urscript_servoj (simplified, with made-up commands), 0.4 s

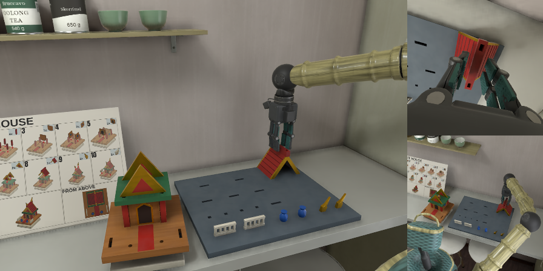R joints 128 29 46 79 -52 -77 29, 866 -214 122, 0 0 -100, 6 -100 0, 35. Torso joints 534. Camera -17 289 535, 90 -23 -36, -25 -97 -2
servoj([2.2425, 0.4975, 0.8008, 1.3827, -0.9092, -1.3456, 0.5140])
rq_move(175)
set_torso([0.534])

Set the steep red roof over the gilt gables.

servoj([2.2356, 0.4979, 0.7932, 1.3936, -0.9124, -1.3274, 0.5179])
